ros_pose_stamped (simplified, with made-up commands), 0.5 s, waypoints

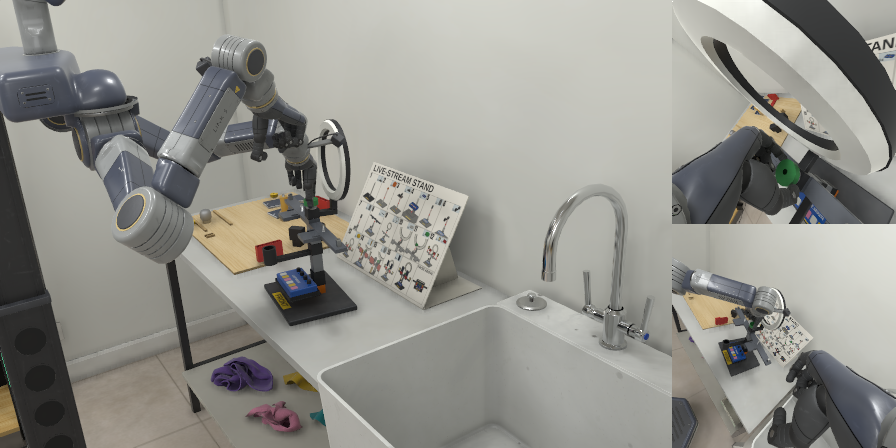R 347 -334 492, -7 16 -98, 91 42 0, 23, tips 16 20 107, 17 74 107, 6 43 74, -10 40 66, -22 39 59. L 580 -19 274, 1 0 -100, -56 -83 0, 21, tips 15 -22 124, 15 -72 126, 7 -44 74, -10 -40 66, -21 -39 60. Base. Camera -167 -1476 828, 45 82 -36, 86 -51 -8
right_pose: {position: {x: 0.3474, y: -0.3337, z: 0.4916}, orientation: {x: -0.535, y: -0.840, z: -0.047, w: 0.073}}
right_gripper: {position: 0.0231}
right_thumb: {thumb_x: 0.0163, thumb_y: 0.0203, thumb_z: 0.1065}
right_index: {index_x: 0.0166, index_y: 0.0736, index_z: 0.1074}
right_middle: {middle_x: 0.0061, middle_y: 0.0432, middle_z: 0.0738}
right_ring: {ring_x: -0.0101, ring_y: 0.0402, ring_z: 0.0661}
right_little: {little_x: -0.0217, little_y: 0.0388, little_z: 0.0592}
left_pose: {position: {x: 0.5803, y: -0.0188, z: 0.2743}, orientation: {x: -0.957, y: 0.291, z: -0.005, w: 0.001}}
left_gripper: {position: 0.0209}
left_thumb: {thumb_x: 0.0151, thumb_y: -0.0220, thumb_z: 0.1243}
left_index: {index_x: 0.0153, index_y: -0.0722, index_z: 0.1257}
left_middle: {middle_x: 0.0066, middle_y: -0.0437, middle_z: 0.0738}
left_ring: {ring_x: -0.0097, ring_y: -0.0402, ring_z: 0.0657}
left_little: {little_x: -0.0214, little_y: -0.0389, little_z: 0.0596}
base: {forward: 0.0000, left: 0.0000, turn_left: 0.000}

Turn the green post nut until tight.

right_pose: {position: {x: 0.3470, y: -0.3326, z: 0.4921}, orientation: {x: -0.536, y: -0.839, z: -0.046, w: 0.074}}
right_gripper: {position: 0.0228}
right_thumb: {thumb_x: 0.0165, thumb_y: 0.0207, thumb_z: 0.1066}
right_index: {index_x: 0.0165, index_y: 0.0742, index_z: 0.1084}
right_middle: {middle_x: 0.0061, middle_y: 0.0436, middle_z: 0.0735}
right_ring: {ring_x: -0.0101, ring_y: 0.0402, ring_z: 0.0658}
right_little: {little_x: -0.0215, little_y: 0.0389, little_z: 0.0587}
left_pose: {position: {x: 0.5796, y: -0.0172, z: 0.2740}, orientation: {x: -0.948, y: 0.317, z: -0.002, w: 0.001}}
left_gripper: {position: 0.0021}
left_thumb: {thumb_x: 0.0164, thumb_y: -0.0375, thumb_z: 0.1210}
left_index: {index_x: 0.0173, index_y: -0.0564, index_z: 0.1215}
left_middle: {middle_x: 0.0067, middle_y: -0.0437, middle_z: 0.0691}
left_ring: {ring_x: -0.0097, ring_y: -0.0402, ring_z: 0.0610}
left_little: {little_x: -0.0202, little_y: -0.0389, little_z: 0.0554}
base: {forward: -0.0001, left: -0.0002, turn_left: 0.000}
